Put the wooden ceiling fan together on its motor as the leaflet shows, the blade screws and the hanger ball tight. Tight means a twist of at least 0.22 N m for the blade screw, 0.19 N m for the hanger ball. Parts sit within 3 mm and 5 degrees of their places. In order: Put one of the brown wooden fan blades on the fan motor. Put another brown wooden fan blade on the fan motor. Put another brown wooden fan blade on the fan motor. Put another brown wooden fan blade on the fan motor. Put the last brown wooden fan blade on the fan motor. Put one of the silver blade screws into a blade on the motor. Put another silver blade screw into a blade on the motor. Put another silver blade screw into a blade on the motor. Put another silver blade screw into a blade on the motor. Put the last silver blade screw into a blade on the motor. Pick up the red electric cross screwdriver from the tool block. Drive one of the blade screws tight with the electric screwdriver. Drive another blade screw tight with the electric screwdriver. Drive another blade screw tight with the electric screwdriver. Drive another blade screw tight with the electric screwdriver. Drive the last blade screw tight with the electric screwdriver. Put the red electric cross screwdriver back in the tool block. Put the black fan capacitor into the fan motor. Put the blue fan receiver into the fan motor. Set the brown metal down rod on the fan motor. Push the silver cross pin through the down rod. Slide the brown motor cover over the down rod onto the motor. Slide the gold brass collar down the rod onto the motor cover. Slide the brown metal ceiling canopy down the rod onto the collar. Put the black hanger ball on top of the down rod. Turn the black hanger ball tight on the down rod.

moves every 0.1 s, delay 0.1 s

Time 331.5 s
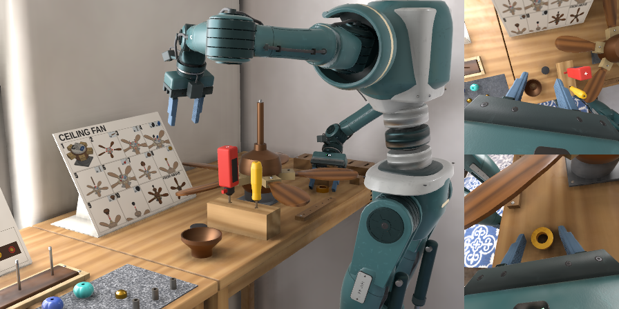C514 R571646719470568433409500542066e642562732 L470571615483594530586499551054e500516525

hold
hold
hold
R499500501
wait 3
R500485500
R500472500
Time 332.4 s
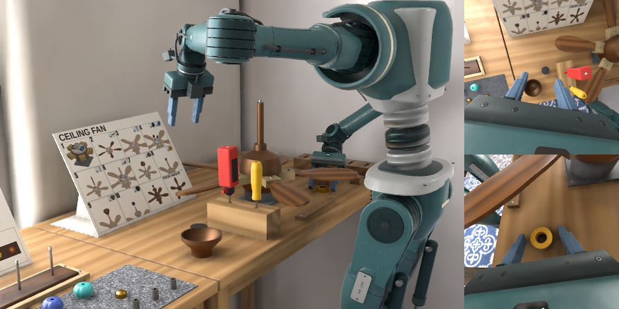C514 R571646719470568433409500542066e641562733 L470571615483594530586499551054e500516525

R501470500
R501475499
R500485500
hold
hold
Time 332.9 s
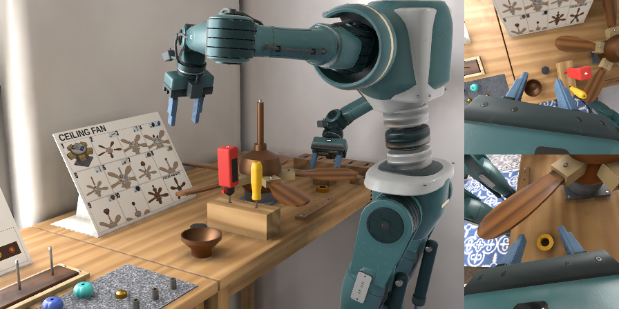C514 R571633719470568434409500542066e647554735 L470571615483594530586499551054e500516525

hold
hold
R500515499499499501500e492507499
R500529499
R500531500500499500500
R501524500
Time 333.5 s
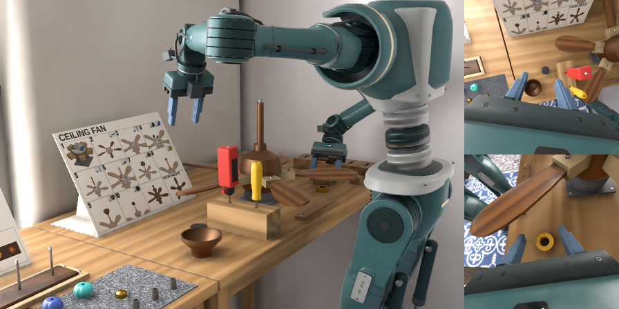C514 R571639719470567432409500541066e644557734 L470570615483594530586499551054e500516525

R501514500
R500505500
hold
hold
R500486500
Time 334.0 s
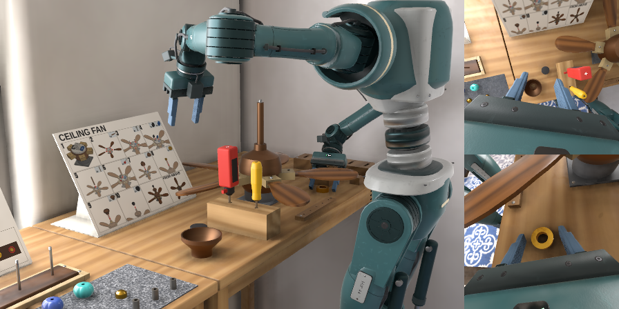C514 R571646719470568433409500541066e641562733 L470571615483594530586499551054e500516525

R500472500
R500469501
R501475500
R501486500
hold
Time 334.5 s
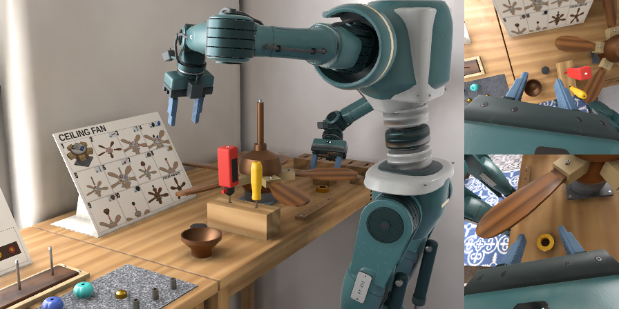C514 R571634719470568433409500541066e646555735 L470571615483594530586499551054e500516525

hold
hold
R499515500
R498529500500501500500
R499531500
R500523501e489512497
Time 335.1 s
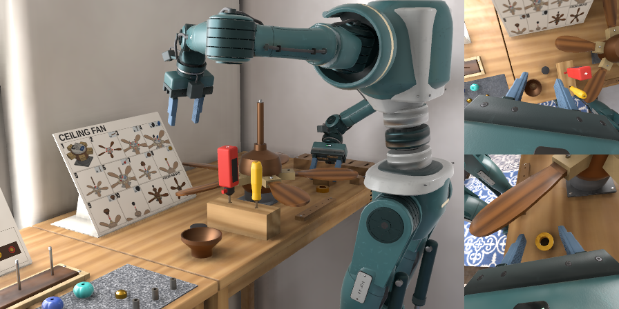C514 R571640719470568433409500541066e644558734 L470571615483594530586499551054e500516525

R500513500500500500500
hold
hold
hold
R500486500
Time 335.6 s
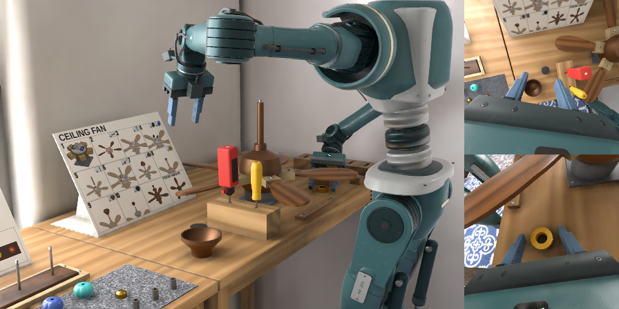C514 R571646719470567433409500541066e641562733 L470571615483594530586499551054e500516525

R500472500
R501469501
R501475500
R501486500
R500495500
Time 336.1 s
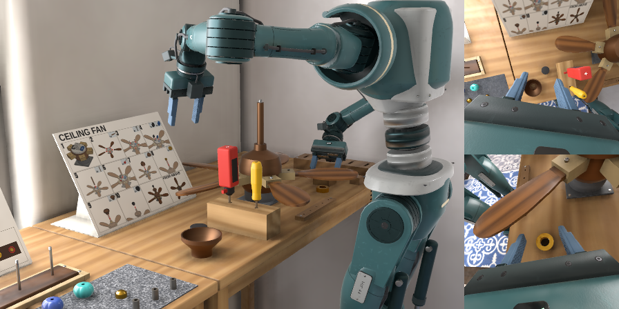C514 R571635719470568433409500541066e646555735 L470571615483594530586499551054e500516525

hold
hold
R499515500
R499529500
R500532499
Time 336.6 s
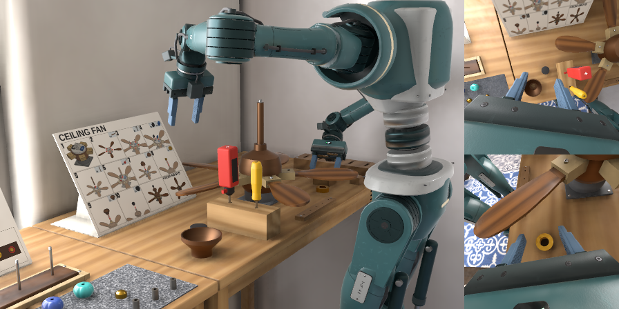C514 R571638719470567433409500541066e645556735 L470571614483594530586499551054e500516525

R500524500
R500513500
hold
hold
R500500500
R500498500
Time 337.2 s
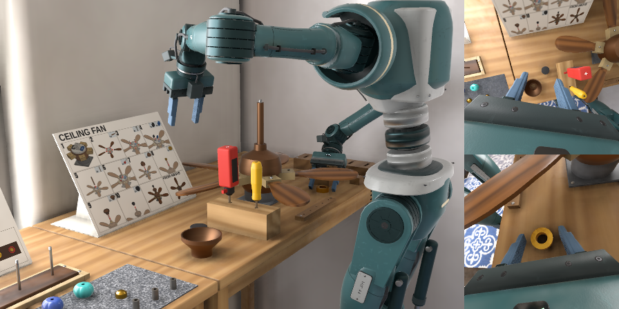C514 R571646719470567433409500541066e641562732 L470571615483594530586499551054e500516525

R500486500e505488506
R500473501
R501470501
R501475500
R501486500
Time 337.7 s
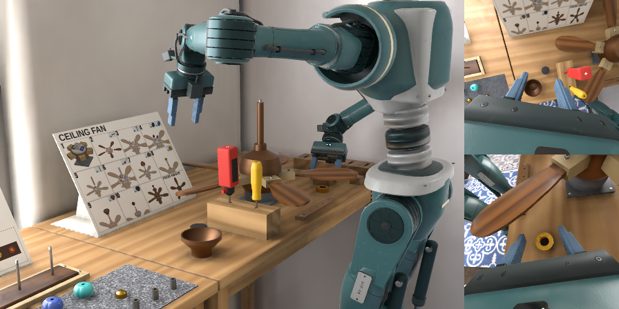C514 R571636719470568433409500541066e645556735 L470571615483594530586499551054e500516525

hold
R500500499
hold
R500502499
R500515500
R499528500
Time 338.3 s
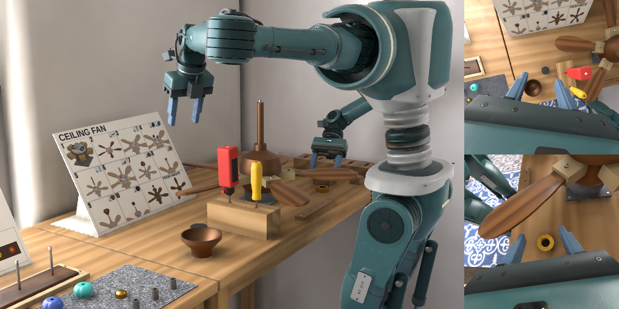C514 R571634719470567433409500541066e646554735 L470571615483594530586499551054e500516525

R499529500
R500523500501500500500
R500513500
R500505500
hold
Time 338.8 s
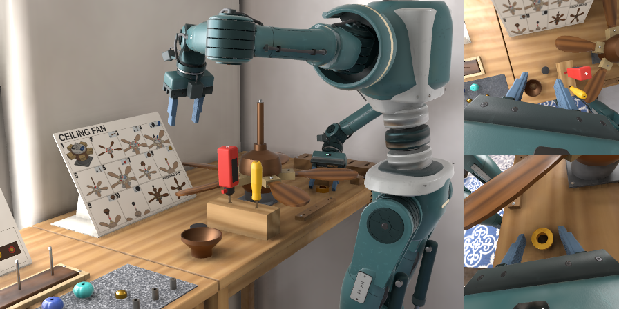C514 R571646719470568433409500541066e642562733 L470571615483594530586499551054e500516525

hold
R500486500
R500472500
R500469500
R500475500e507483506
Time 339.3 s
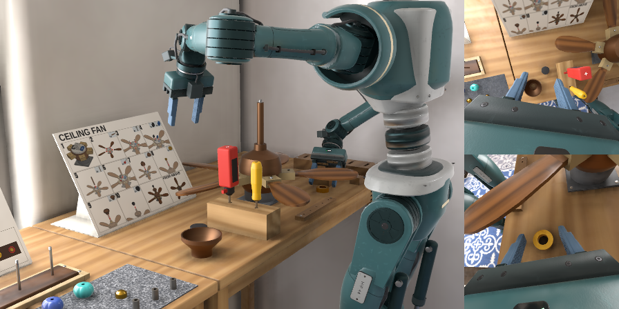C514 R571642719470568433409500541066e644558734 L470571615483594530586499551054e500516525

R500485500
hold
hold
hold
R499515500
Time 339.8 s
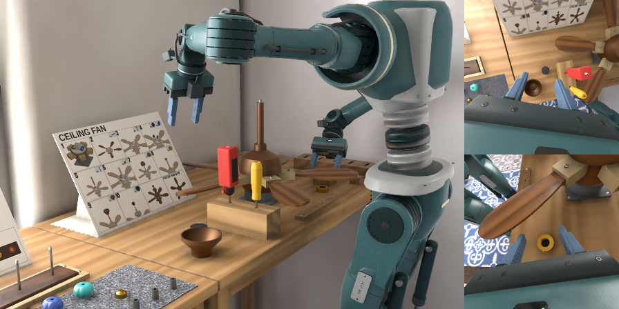C514 R571633719470568433409500541066e646553735 L470571615483594530586499551054e500516525

R499529500
R500532500499500500500
R500524501
R500513500
R500505500
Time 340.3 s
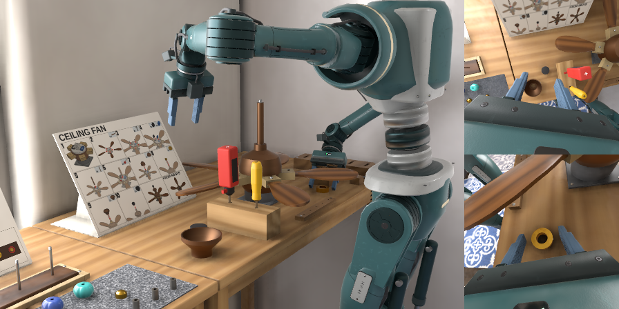C514 R571646719470567432409500541066e642561733 L470571615483594530586499551054e500516525

R500501500
hold
R500497500
R500486500
R500474501
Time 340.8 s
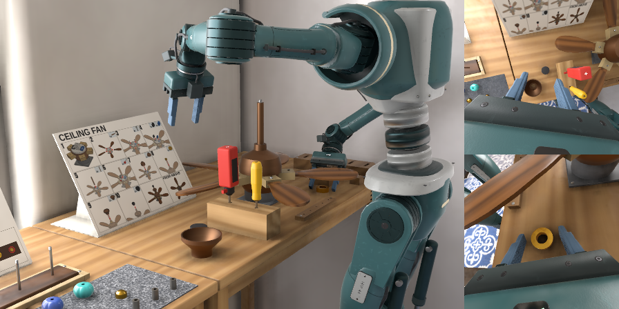C514 R571645719470567433409500541066e641562733 L470571615483594530586499551054e500516525

R501470501
R501475500
R500486500
hold
hold
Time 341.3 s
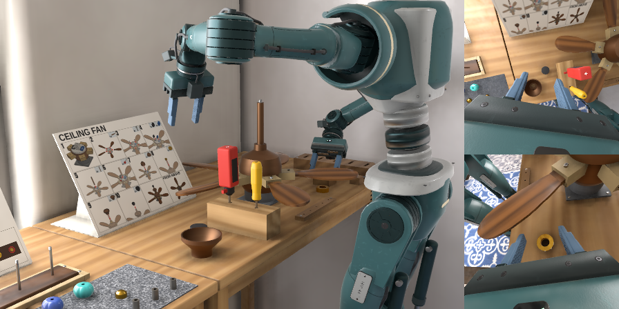C514 R571634719470568433409500541066e646554735 L470571615483594530586499551054e500516525

R500500500
R500502500
R500515500
R500528499e488514497
R500530499
R499523500501500500500
